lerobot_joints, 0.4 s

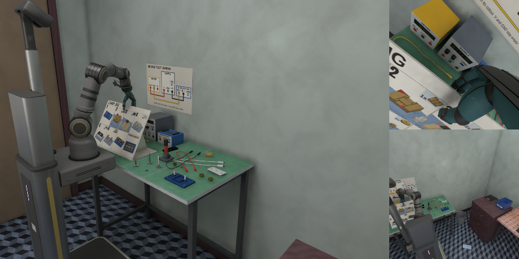R joints 34 17 66 96 -25 67 43, 433 155 242, -40 4 -91, 91 -9 -41, 29, tips 12 18 104, 18 60 105, 4 60 106. Torso joints 526. Base. Camera -548 -1275 649, 71 63 -30, 67 -74 2
{"j1.pos": 34.4, "j2.pos": 16.8, "j3.pos": 66.2, "j4.pos": 96.4, "j5.pos": -24.8, "j6.pos": 67.4, "j7.pos": 42.9, "grip.pos": 36, "thumb_x.pos": 12.3, "thumb_y.pos": 18.4, "thumb_z.pos": 104.3, "index_x.pos": 17.7, "index_y.pos": 60.5, "index_z.pos": 105.2, "middle_x.pos": 3.5, "middle_y.pos": 60.3, "middle_z.pos": 105.6, "t1.pos": 526.2, "forward.pos": 0.0, "left.pos": 0.0, "turn_left.pos": 0.0}

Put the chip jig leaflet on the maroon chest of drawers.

{"j1.pos": 34.4, "j2.pos": 16.8, "j3.pos": 66.2, "j4.pos": 96.4, "j5.pos": -24.8, "j6.pos": 67.4, "j7.pos": 42.9, "grip.pos": 19, "thumb_x.pos": 12.3, "thumb_y.pos": 24.1, "thumb_z.pos": 104.3, "index_x.pos": 17.7, "index_y.pos": 52.4, "index_z.pos": 105.3, "middle_x.pos": 3.5, "middle_y.pos": 50.8, "middle_z.pos": 105.6, "t1.pos": 526.2, "forward.pos": 0.1, "left.pos": -0.1, "turn_left.pos": 0.0}
